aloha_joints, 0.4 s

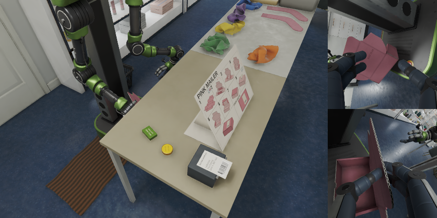R joints 4 -23 97 17 -109 -87, 183 -81 563, -31 85 -43, 49 53 70, 0, tips 0 -7 144, 12 7 146, -12 6 146. L joints 57 -16 88 -6 -99 -160, 131 280 533, -36 -83 -43, -9 49 -87, 56, tips 0 37 146, 12 -36 146, -12 -36 147. Torso joints 458. Base. Camera 935 -807 1597, -40 56 -73, 84 54 -5
[0.986, -0.273, 1.542, -0.106, -1.736, -2.787, 0.45, 0.000, 0.037, 0.146, 0.012, -0.036, 0.146, -0.012, -0.036, 0.147, 0.061, -0.401, 1.690, 0.300, -1.906, -1.527, 0.00, 0.000, -0.007, 0.144, 0.012, 0.007, 0.146, -0.012, 0.006, 0.146, 0.458, 0.000, 0.000, 0.000]

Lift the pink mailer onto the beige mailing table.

[0.987, -0.273, 1.543, -0.106, -1.736, -2.787, 0.45, 0.000, 0.037, 0.146, 0.012, -0.036, 0.146, -0.012, -0.037, 0.146, -0.094, -0.536, 1.820, 0.484, -1.843, -1.036, 0.00, 0.000, 0.020, 0.126, 0.012, -0.016, 0.133, -0.012, -0.020, 0.131, 0.458, 0.000, 0.000, 0.000]
